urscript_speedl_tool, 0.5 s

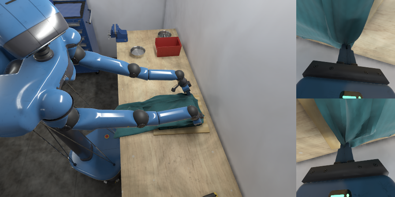R 386 1038 558, 46 87 20, -16 -14 98, 3. L 349 1036 802, 49 87 -4, -16 13 98, 4. Base. Camera 1991, 2 81 58, 100 -3 0

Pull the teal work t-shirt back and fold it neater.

speedl(in_tool([0.002, 0.000, -0.001, -0.01, -0.01, 0.00]), a=5) # right
rq_move(206) # right
speedl(in_tool([0.000, 0.000, 0.000, 0.01, 0.00, 0.00]), a=5) # left
rq_move(229) # left
set_base([0.000, 0.000, 0.000])
